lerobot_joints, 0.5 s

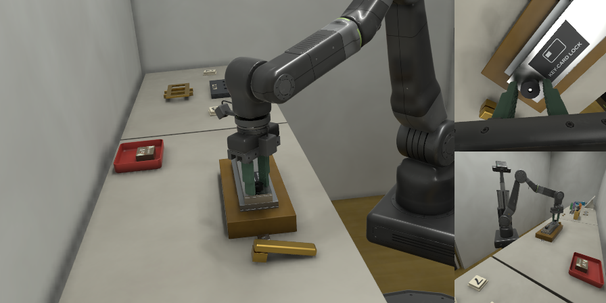R joints -73 29 76 0 74 -102, 265 462 941, 0 0 -100, -7 -100 0, 35. Torso joints 329. Base. Camera -263 1185 1394, 59 -71 -39, -79 -61 -9
{"j1.pos": -73.5, "j2.pos": 29.1, "j3.pos": 76.3, "j4.pos": 0.0, "j5.pos": 74.4, "j6.pos": -102.3, "grip.pos": 32, "t1.pos": 328.9, "forward.pos": 0.0, "left.pos": 0.0, "turn_left.pos": 0.0}

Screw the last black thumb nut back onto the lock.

{"j1.pos": -73.5, "j2.pos": 29.2, "j3.pos": 76.2, "j4.pos": 0.0, "j5.pos": 74.6, "j6.pos": -90.3, "grip.pos": 0, "t1.pos": 328.9, "forward.pos": 0.0, "left.pos": 0.0, "turn_left.pos": 0.0}
